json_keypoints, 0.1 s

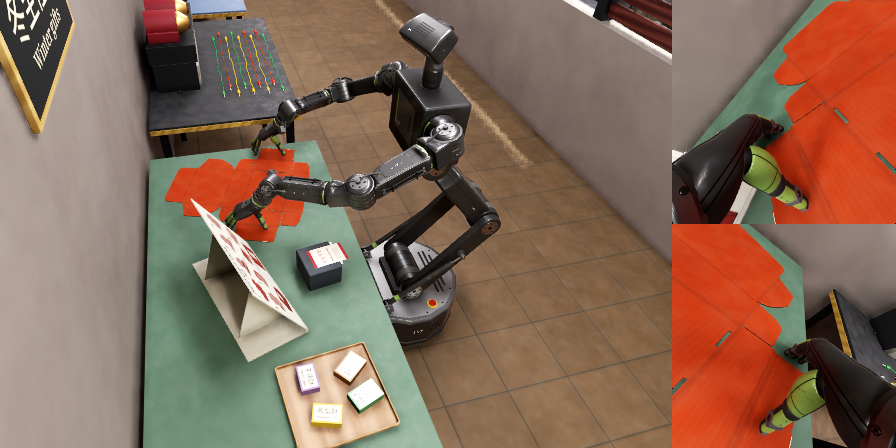R 538 -326 17, -6 -1 -100, 94 -32 -6, 96, tips 15 -12 123, 21 106 124, 4 110 125, -13 107 122, -28 104 102. L 674 100 16, -5 1 -100, -95 31 5, 96, tips 15 12 123, 21 -106 124, 4 -110 124, -13 -107 122, -28 -104 102. Base. Camera 714 1368 1198, -20 -70 -68, -97 24 3
{"right": {"points": [545.2, -324.8, 136.8, 482.9, -307.1, 20.3, 592.5, -344.5, 13.7], "thumb": [15.0, -12.0, 123.1], "index": [21.1, 105.7, 124.2], "middle": [4.3, 110.1, 124.9], "ring": [-12.5, 106.7, 121.6], "little": [-28.2, 104.4, 102.2]}, "left": {"points": [680.1, 98.4, 136.2, 619.4, 117.7, 19.1, 729.5, 81.4, 13.5], "thumb": [15.1, 12.0, 123.1], "index": [21.1, -105.7, 124.2], "middle": [3.9, -110.1, 124.5], "ring": [-12.5, -106.9, 121.5], "little": [-28.1, -104.4, 102.2]}, "base": [0.0, 0.0, 0.000]}

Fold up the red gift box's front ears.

{"right": {"points": [529.0, -321.9, 134.8, 463.4, -305.0, 20.0, 574.1, -338.4, 10.4], "thumb": [14.9, -12.0, 123.1], "index": [21.1, 105.6, 124.3], "middle": [6.7, 106.1, 126.2], "ring": [-12.6, 106.7, 121.6], "little": [-28.2, 104.3, 102.2]}, "left": {"points": [650.8, 104.6, 132.5, 588.2, 123.1, 16.3, 699.0, 89.7, 9.1], "middle": [3.9, -105.1, 125.5]}}
